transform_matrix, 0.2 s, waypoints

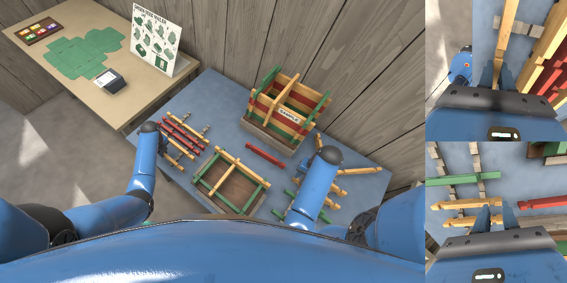R 349 -384 120, 0 0 -100, 55 84 0, 29. L 500 253 40, 0 0 -100, 78 -63 0, 18. Base. Head 0 62. Camera 95 0 927, 47 0 -88, 0 -100 0
right matrix: -0.837 0.547 -0.004 0.349 0.547 0.837 -0.002 -0.384 0.003 -0.004 -1.000 0.120; gripper: 0.029
left matrix: 0.629 0.777 -0.002 0.500 0.777 -0.629 0.001 0.253 -0.001 -0.002 -1.000 0.040; gripper: 0.018
base: 0.000 0.000 0.000
head: 0.001 1.082

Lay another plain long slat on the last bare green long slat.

left matrix: 0.629 0.777 -0.001 0.500 0.777 -0.629 0.001 0.253 0.000 -0.001 -1.000 0.040; gripper: 0.000
